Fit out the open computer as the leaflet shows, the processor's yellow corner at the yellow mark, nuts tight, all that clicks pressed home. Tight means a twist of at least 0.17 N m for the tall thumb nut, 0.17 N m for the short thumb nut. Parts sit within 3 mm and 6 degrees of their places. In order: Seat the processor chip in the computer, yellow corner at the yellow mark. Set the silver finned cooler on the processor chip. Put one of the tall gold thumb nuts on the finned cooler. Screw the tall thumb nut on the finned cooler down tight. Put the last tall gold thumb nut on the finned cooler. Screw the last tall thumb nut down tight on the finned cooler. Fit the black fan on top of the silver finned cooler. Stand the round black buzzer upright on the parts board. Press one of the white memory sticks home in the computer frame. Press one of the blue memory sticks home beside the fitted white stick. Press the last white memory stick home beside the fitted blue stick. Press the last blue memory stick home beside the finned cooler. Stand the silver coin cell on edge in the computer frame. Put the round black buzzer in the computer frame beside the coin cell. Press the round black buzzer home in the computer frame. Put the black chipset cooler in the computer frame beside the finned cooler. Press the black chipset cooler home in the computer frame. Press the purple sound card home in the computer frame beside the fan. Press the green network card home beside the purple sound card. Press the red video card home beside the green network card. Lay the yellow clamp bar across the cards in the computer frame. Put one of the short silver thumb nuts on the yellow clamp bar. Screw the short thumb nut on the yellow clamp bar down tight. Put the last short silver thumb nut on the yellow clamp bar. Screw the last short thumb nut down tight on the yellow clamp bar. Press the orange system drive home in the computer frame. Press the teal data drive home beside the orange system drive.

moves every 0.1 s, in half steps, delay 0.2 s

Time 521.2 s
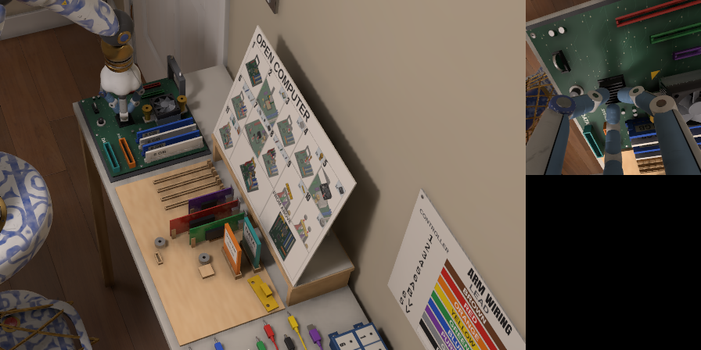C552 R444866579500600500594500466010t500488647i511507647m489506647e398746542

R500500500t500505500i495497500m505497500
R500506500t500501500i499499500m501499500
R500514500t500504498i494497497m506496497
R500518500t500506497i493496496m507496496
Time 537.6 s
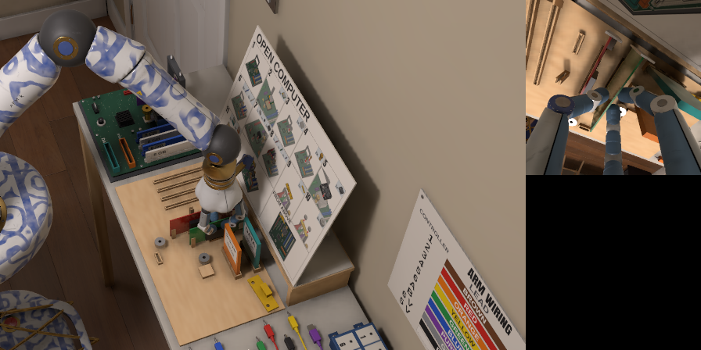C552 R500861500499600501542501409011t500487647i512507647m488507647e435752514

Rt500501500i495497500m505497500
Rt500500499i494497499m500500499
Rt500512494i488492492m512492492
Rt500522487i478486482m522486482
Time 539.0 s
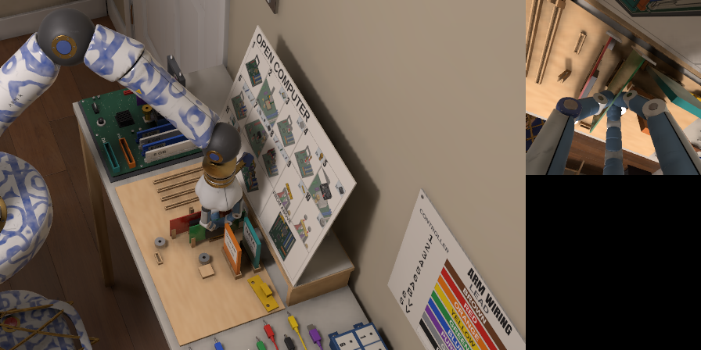C552 R500857500499600501542501409000t500492646i505504646m494504645e434750514

R488398523e451462505
R477408547
R466438574
R456468593
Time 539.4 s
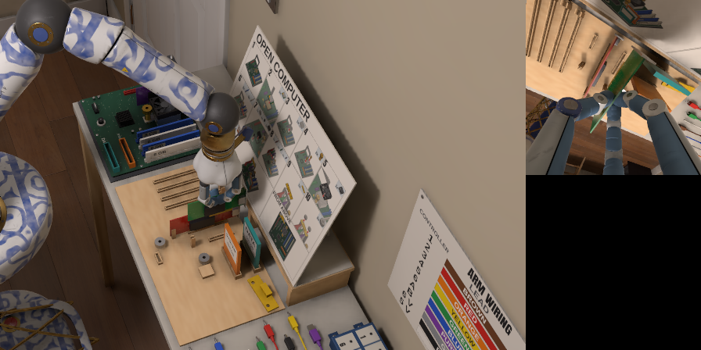C552 R498837505500600501542501409000t500493646i505504646m494504645e424742514

R453486604
R451494606
R451496603
R450496604500500500500
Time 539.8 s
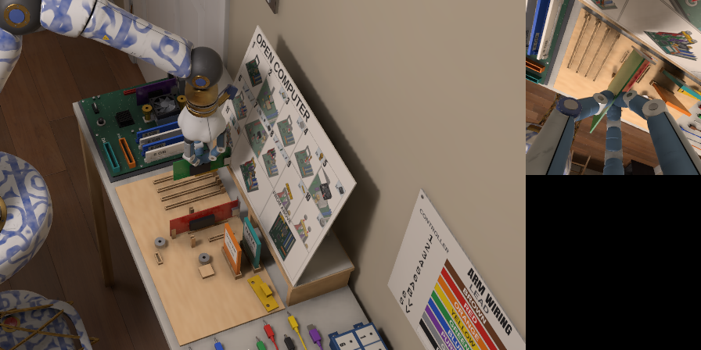C552 R488832526500600501542501409000t500493646i505504646m494504645e414738520

R451496606
R453496604
R451498603
R451498603
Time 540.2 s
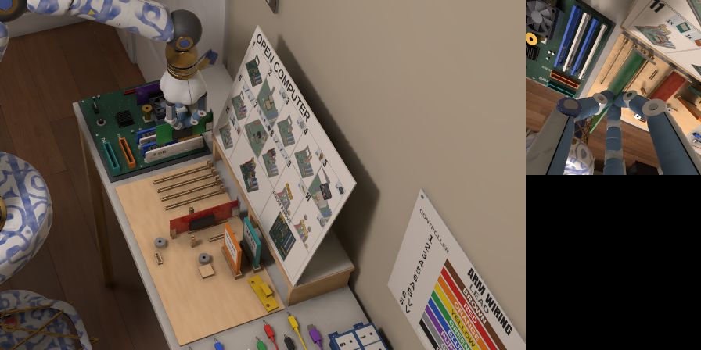C552 R478832548500600500542500409000t500493646i505504646m494504645e406737525

R453496604500498500500e473514539
R453496604
R450496604
R451500603
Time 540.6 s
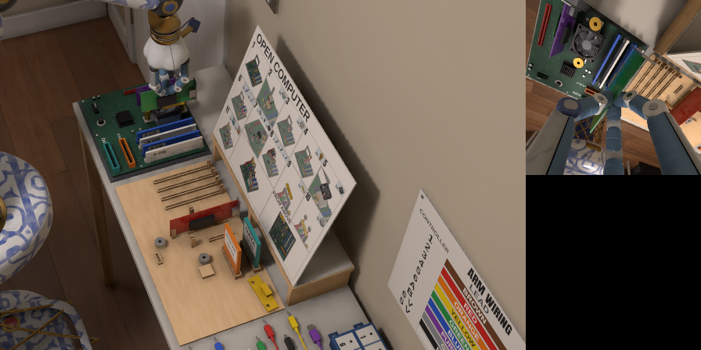C552 R468831571501600500542500409000t500492646i505504646m494504645e401740533

R454510600
R458526592
R468546567
R480564541
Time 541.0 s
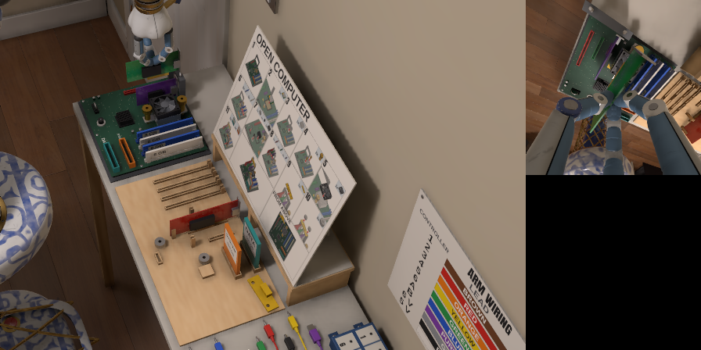C552 R458834592501600500542499409000t500492646i505504646m494504645e398746543

R491574521
R497576508
R500562500
R500544497
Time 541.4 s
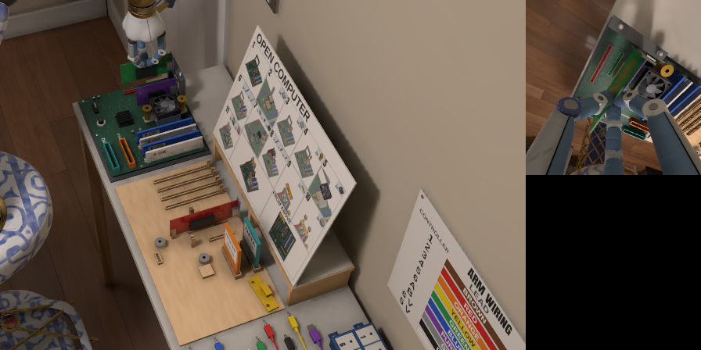C552 R455849598500600500542499409000t500493646i505504646m494504645e399753549

R500526497
R500512500
R500504500
hold
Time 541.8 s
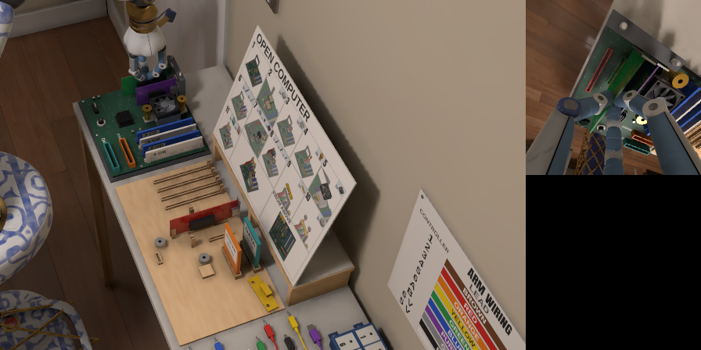C552 R455855598500600500542500409000t500493646i505504646m494504645e400755551

hold
R500508500
R501516502502498499500
R501516502
R500510500
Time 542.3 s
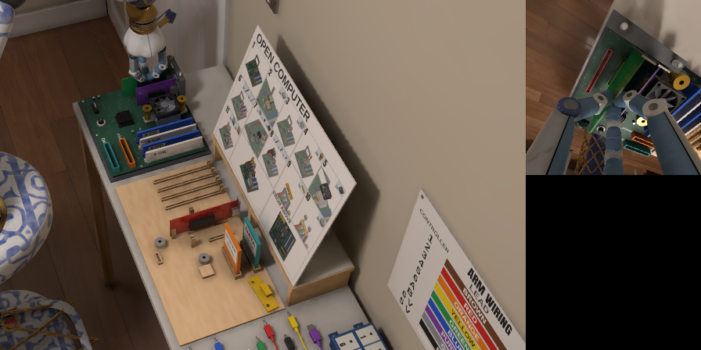C552 R455857598501600500543500410000t500493646i505504646m494504645e400756551

hold
hold
R500510500t500529479i468480467m533480468
R500516500t500532475i466479462m535479463
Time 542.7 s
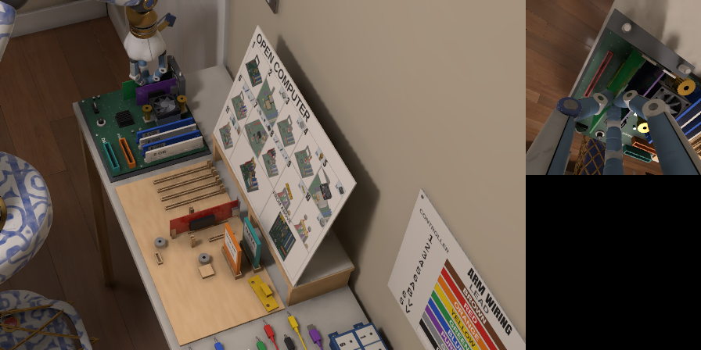C552 R456859598501600501543500410000t500493646i504504646m494504645e400756552

R502520499i465478461m536478462
R502522499t500532475
Rt500532475m536478462
hold
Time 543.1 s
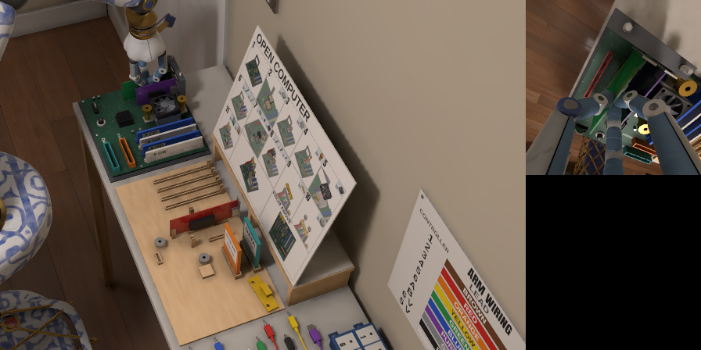C552 R455859598501600501543501410000t500493646i504505645m495504645e401757552

hold
R502514499
R502508499
R502500499
R502496499
R502494499
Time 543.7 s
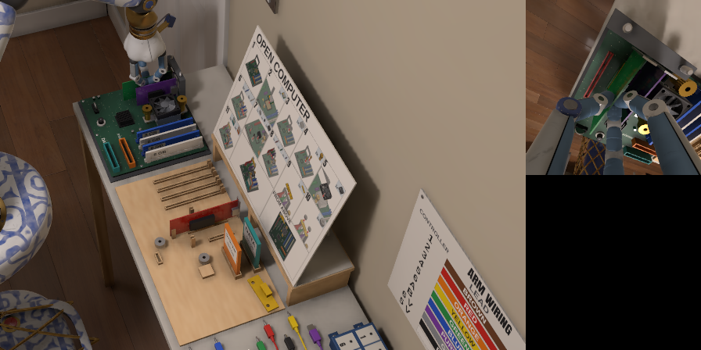C552 R455859598501600501543500410000t500493646i504505645m495505645e400757552

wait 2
R500498500t500518489i480487484m521487484
Rt500501500i499500500m501500500
Rt500499500i501500500m499500500
R500500500t500499500i501500500m499500500
Rt500499499i501500499m499500499
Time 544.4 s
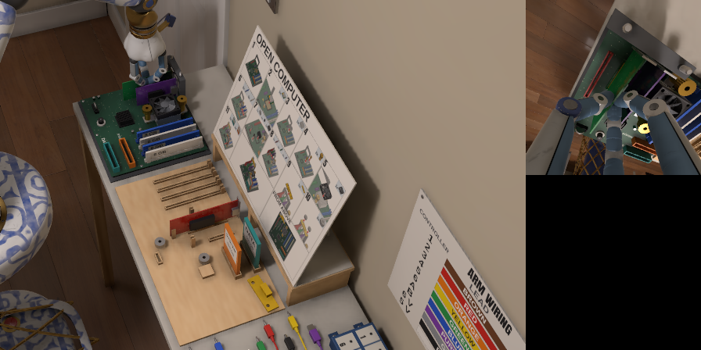C552 R455859598501600501543500410000t500492647i505506646m494505646e400756552

Rt500498499i502500499m498500499
Rt500495500i505501500m497501500
Rt500495500i506501500m496501500
R500496500t500497500i506501501m496501501
R500482500t500499500
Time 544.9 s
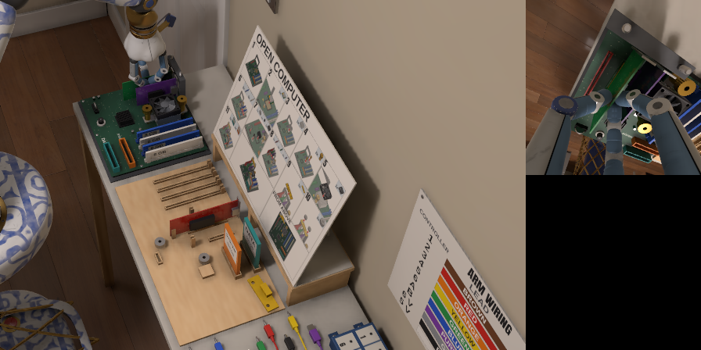C552 R456859598501600501543500410008t500487646i509507646m491507646e400757552

R500464500i501500500
R503434495
R507412483t500498500i502501500m497501500
R520420453
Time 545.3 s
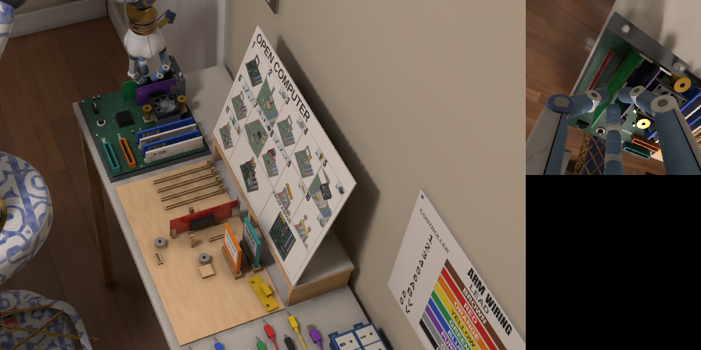C552 R456854598501600501543500410014t500485646i513508646m488507646e399753549

R532446424m498501500e500462460
R542480405
R546504400
R547516396
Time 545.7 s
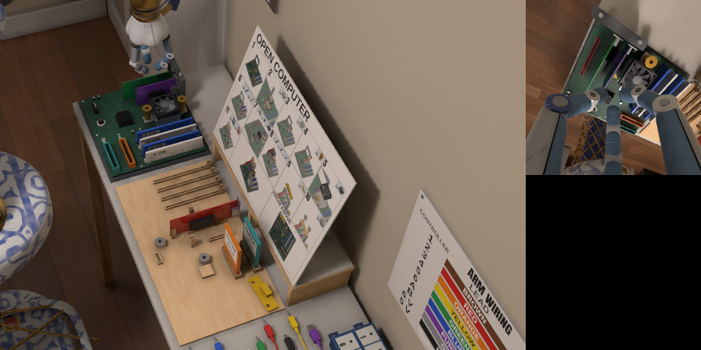C552 R461839587501600502543501410018t500483646i515509647m485508646e399745540

R547518396498502501500
R546518397
R546518397
R547518396497500500500
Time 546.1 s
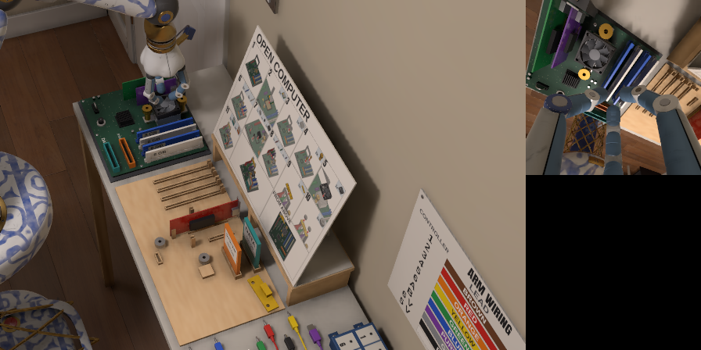C552 R471842565500600501542501409018t500483646i515509647m485508646e405742533

R547516396
R546518397
R546518397
R546516397
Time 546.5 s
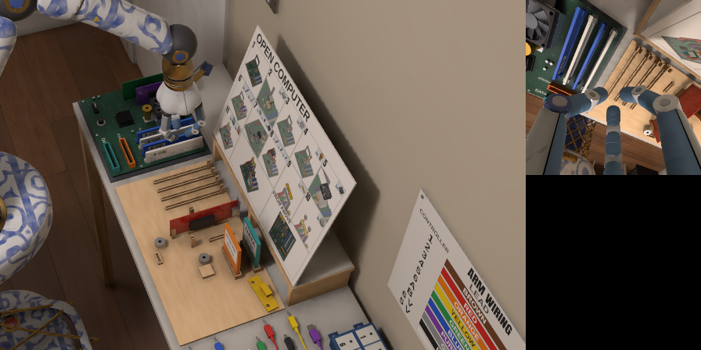C552 R480846542500600501542501409018t500483646i515509647m485508646e413741527

R546516397
R546516400498502501500
R541516409
R529518435
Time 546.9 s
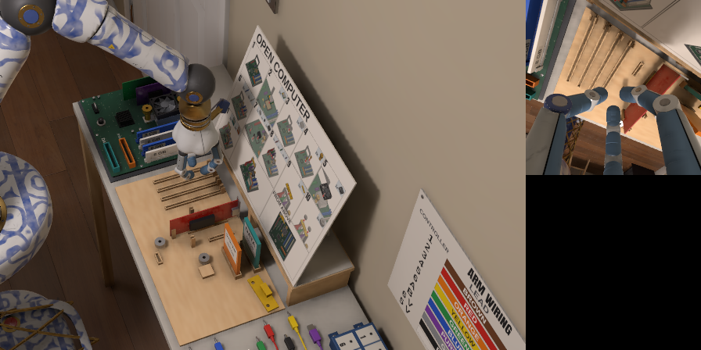C552 R490850520500600500542501409018t500483646i515509647m485508646e423744520

R517518462
R507514481499500498500
R503510495
hold
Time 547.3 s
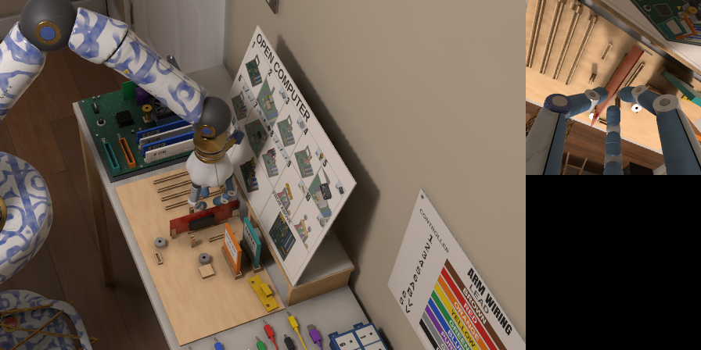C552 R495854508499600500542501409018t500483646i515509647m485508646e429747517

hold
hold
R497510500
R497522500503500500500
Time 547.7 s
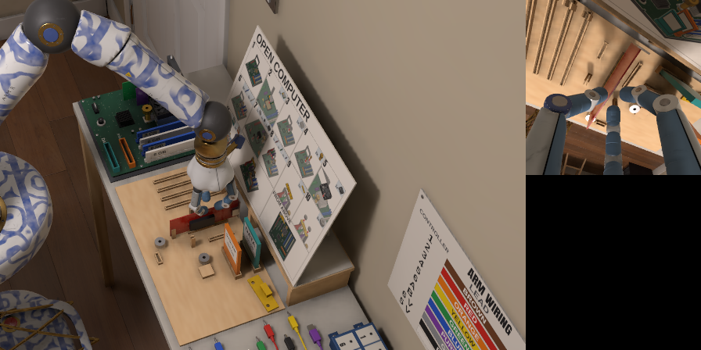C552 R496855508499600500542500409018t500483646i515509647m486508646e429747517

R499526498
R500522497501502502500
R500514500
R500508500500500500500
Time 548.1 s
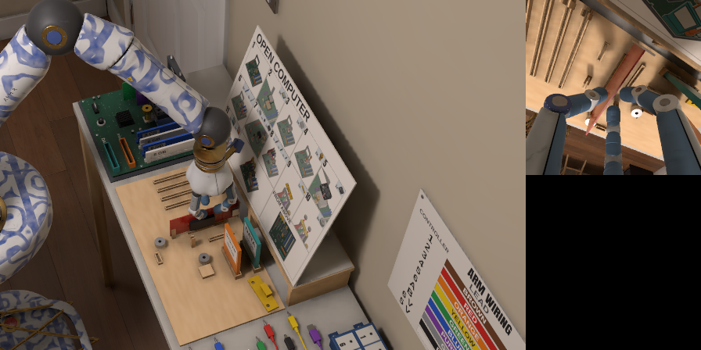C552 R495859507499600501542501409018t500483646i515509647m485508646e431749517

hold
hold
Rt500502500i498499500m502499500
Rt500505500i496497500m504498500
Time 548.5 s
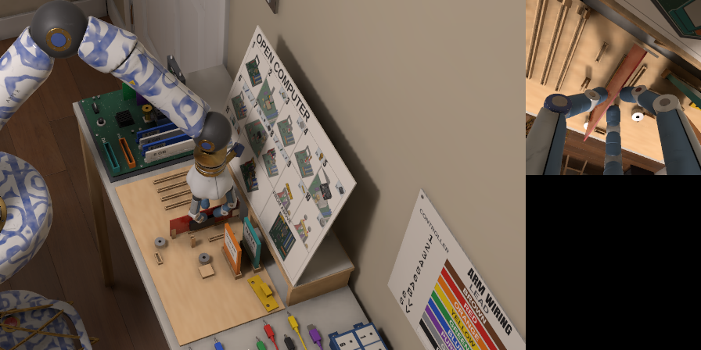C552 R495861507499600501541501409018t500483646i515509647m486508646e431749517

hold
Rt500505500i495497500m504498500
Rt500505500i495497500m504497500
Ri495498500m504497500
R500500500t500499500i499500500m504497500
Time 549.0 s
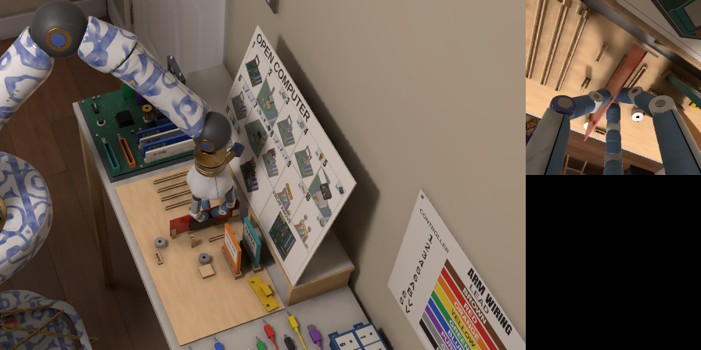C552 R495861507499600501541501409008t500489646i511506647m489506647e431749517

Rt500505497i494496496m506496496
Rt500515491i482489487m517490487
Rt500524485i473483477m526484477
Rt500525483i471483474m528483475
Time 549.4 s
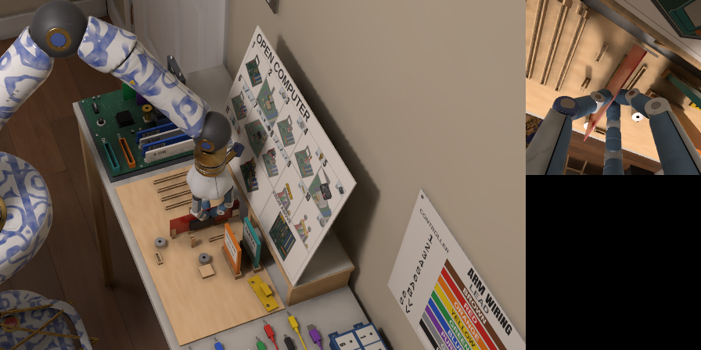C552 R495861507499600501541501409002t500490646i507505646m493504646e432749517

Ri473483475m527484476
Rt500524484i473483475
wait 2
R500482500
R500462500
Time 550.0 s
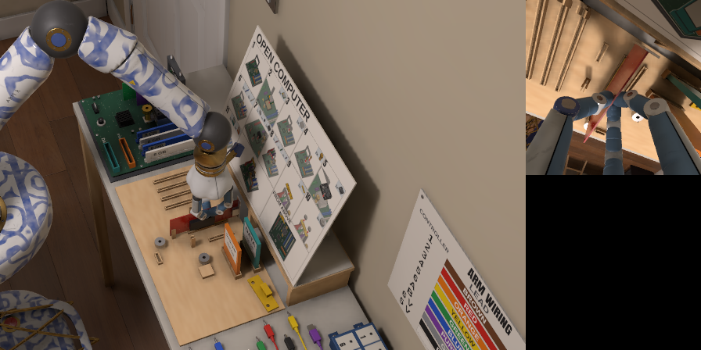C552 R495861508499600501541501409000t500492645i505504645m495504645e432749517

R498432501
R497408503e461468497
R489398520
R480406544
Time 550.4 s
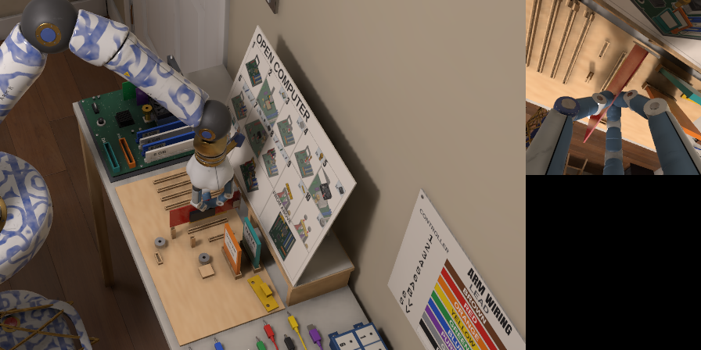C552 R495848508499600501541501409000t500492645i505504645m495504645e426744516

R466436571
R457466590
R453484602
R453492604
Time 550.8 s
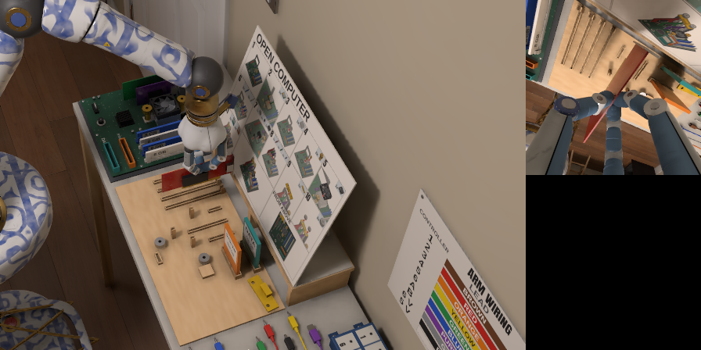C552 R489833521499600501541501409000t500492645i505504645m495504645e414738518

R451496603500500500500
R451498603
R451496603500500500500
R453496604
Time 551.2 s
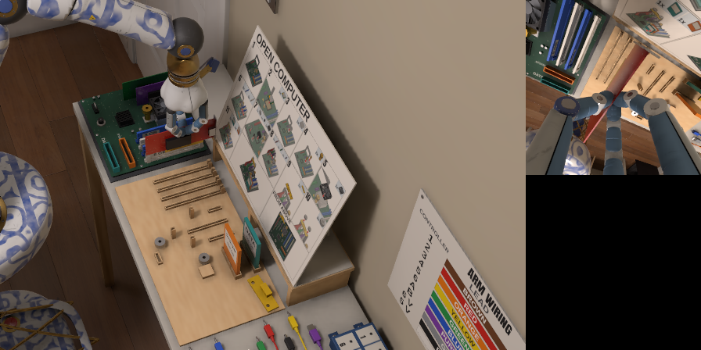C552 R479832544500600500541500409000t500492645i505504645m495504645e407737523

R453496604
R453498602500500500500
R453498602
R453496602
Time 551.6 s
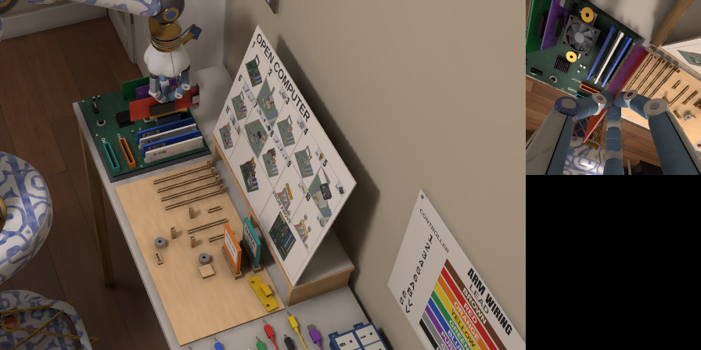C552 R469832566500600500541500409000t500492645i505504645m495504645e402739530

R451496603e478524545
R453500602
R453512599500498500500
R460526588
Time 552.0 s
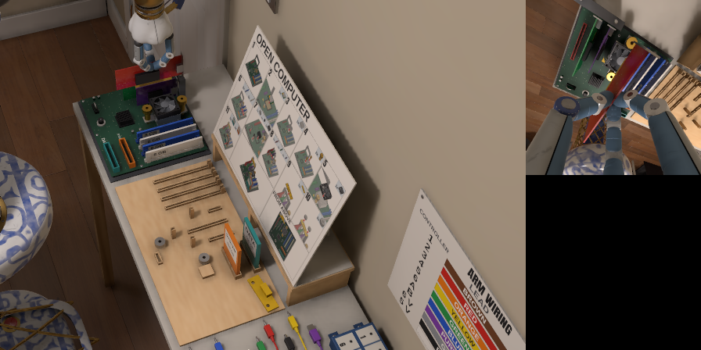C552 R458831588500600499541499409000t500492645i505504645m495504645e397744540

R470548566
R482564540
R493574519
R498574507
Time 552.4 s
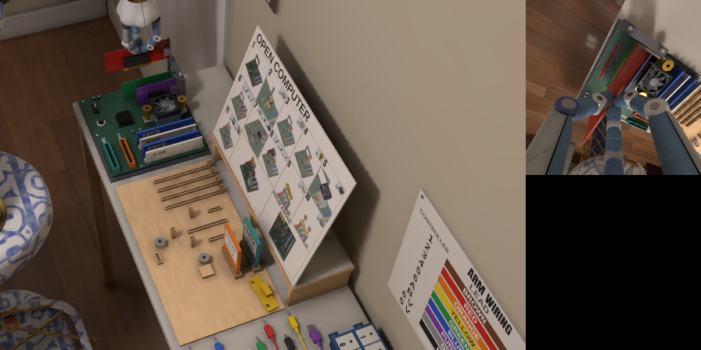C552 R452841602500600499542499409000t500492645i505504645m495504645e397752549

R500560500
R499542498
R499526498
R500512500
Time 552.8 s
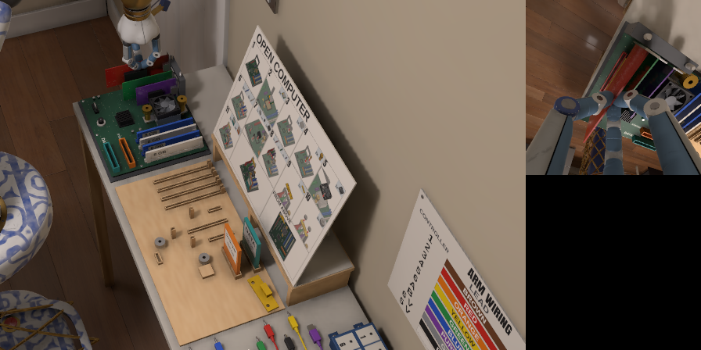C552 R451854603500600499542499409000t500492645i505504645m495504645e398756552

R502504499
hold
hold
hold
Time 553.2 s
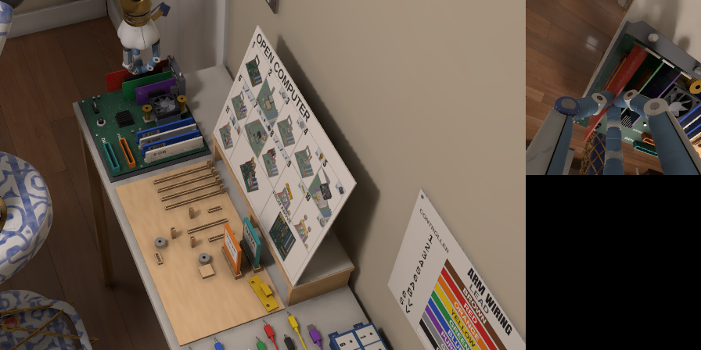C552 R451856603500600499542499409000t500492645i505504645m495504645e398757553

R500506500
R498514501502500499500
R500516500
R500510500
R500504500
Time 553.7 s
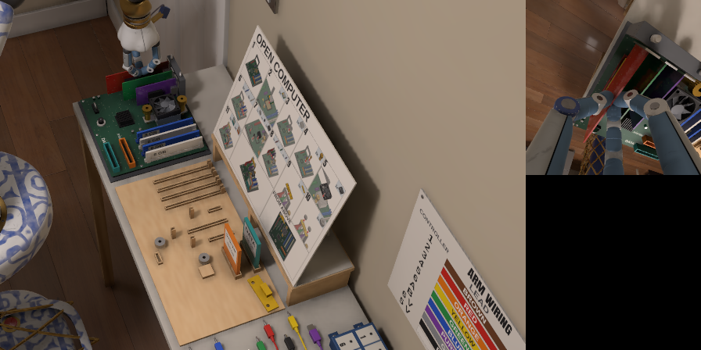C552 R451858603501600500542500409000t500492645i505504645m495504645e399758553

hold
R500500500
hold
R500502500t500527481i469481469m530482470
R500508500t500530477i466479464m533480465
R500516500i466479463m534479464
R500520500t500530477
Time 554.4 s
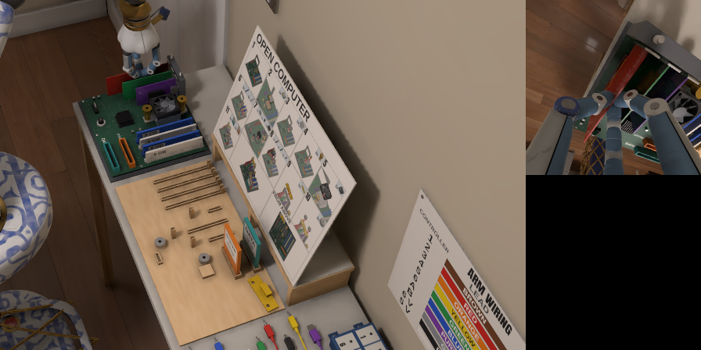C552 R451859603501600500542500409000t500492645i505504645m495504645e399758553

R500522500
hold
hold
R500514500
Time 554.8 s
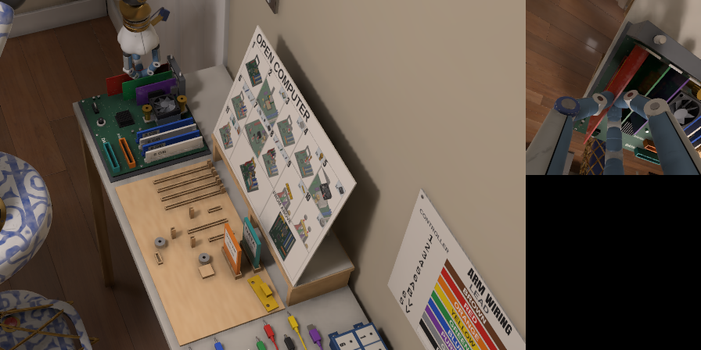C552 R451859603501600500542500409000t500493645i504504644m495504644e399758554

R500506500
R500500500
R500494500
hold
hold
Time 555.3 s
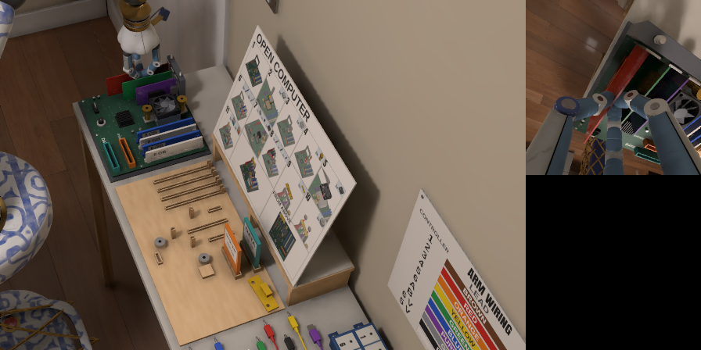C552 R451859603501600500542499409000t500493645i504504645m495504644e399758554

R500496500t500524484i472482474m528483475
R500498500t500509495i489493493m511493493
Rt500499500i501500500m499500500
Rt500499500i501501500m499501500
Rt500499499i501501499m499501499
Rt500498499i501500499m499500499
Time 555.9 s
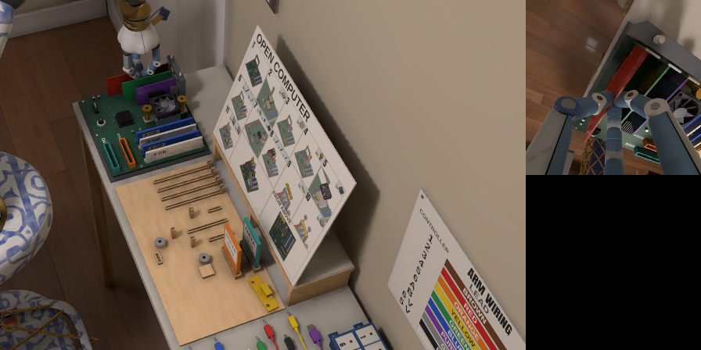C552 R451859603501600500542500409001t500491646i506506646m494505645e399758553

hold
R500490500m499500500
R500474500t500501500
R505450490500502500500t500501500
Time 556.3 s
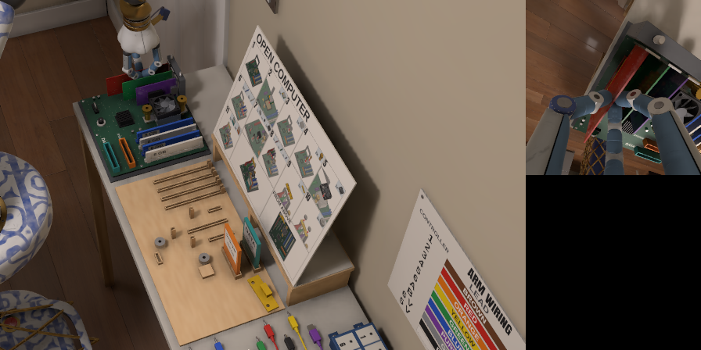C552 R451859603501600500542500409005t500489645i507507645m492507645e399758553

R513424475500508500500t500500501i502500500m499500500
R528422452500516500500t500498501i503501501m497500501
R545446427500524500500t500497501i504501501
R556474409498528501500t500497501i504501501m497501501
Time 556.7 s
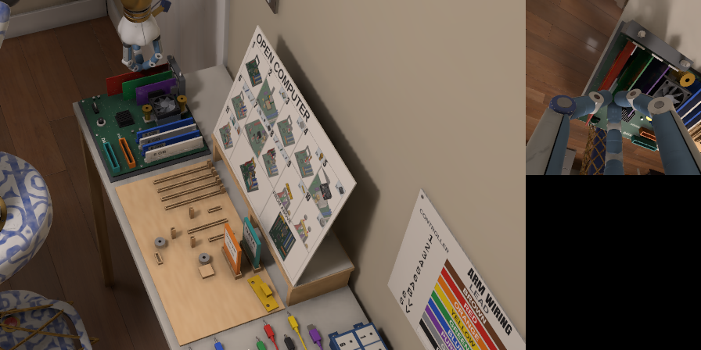C552 R453846600501600501538500408005t500489645i508506645m491507645e398751547

R560490401498530501500i503501501m498501501
R558502402498532501500
R559514404498532501500i501500501
R550532417498526501500
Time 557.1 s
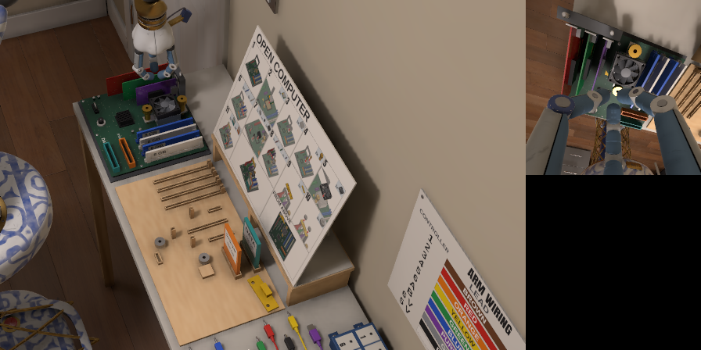C552 R465841581501600501518500402012t500486646i512507646m488507646e402745540

R537552439497518500500m499500500
R522556465497512500500
R511550485
R502534496t500499500e505516515
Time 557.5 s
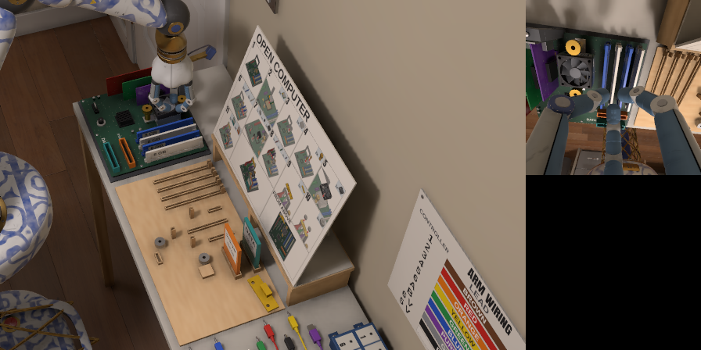C552 R474849565500600499501499400013t500486646i513507647m488507646e409748539

R499520498
R498510501
R500504500
hold
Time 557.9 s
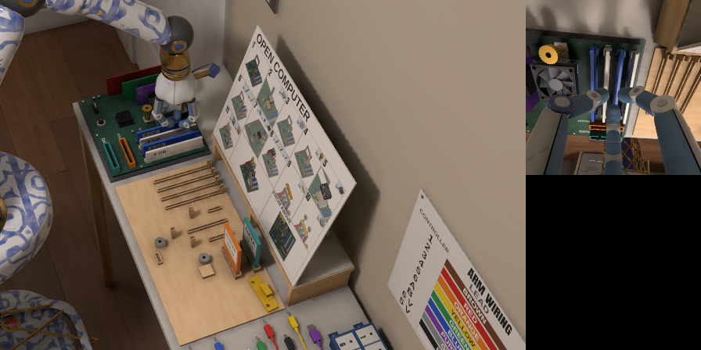C552 R475856564500600499499499400014t500485646i513507647m487507646e410751542

hold
Rt500503500m500500501
Rt500513500i499501503m503498501
Rt500533494i506507508m499500506
Rt500539488i503506508m496501508
